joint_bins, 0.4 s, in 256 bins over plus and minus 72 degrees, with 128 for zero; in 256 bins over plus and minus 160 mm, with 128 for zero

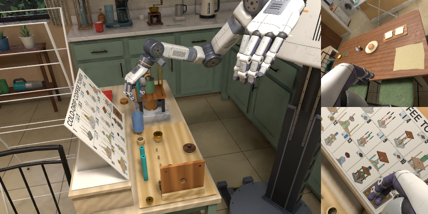R joints -2 38 21 102 38 -72 1, 485 -508 247, 1 -1 -100, 98 -18 1, 23, tips 15 28 124, 23 66 125, 6 66 125, -10 40 66, -21 40 59. L joints 99 29 -74 108 67 -98 74, 539 57 562, 0 0 -100, -100 0 0, 96, tips 15 12 123, 21 -106 124, 4 -106 125, -13 -107 122, -28 -104 102. Torso joints 869. Base. Camera 999 305 773, -53 -67 -52, -76 64 -5

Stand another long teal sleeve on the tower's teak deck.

143 121 106 119 123 133 124 62 128 128 128 128 128 128 128 128 128 128 128 128 128 128 128 128 128 128 128 128 128 128 255 128 128 128 128 128 128 128 128 128 128 128 128 128 128 128 128 128 128 128
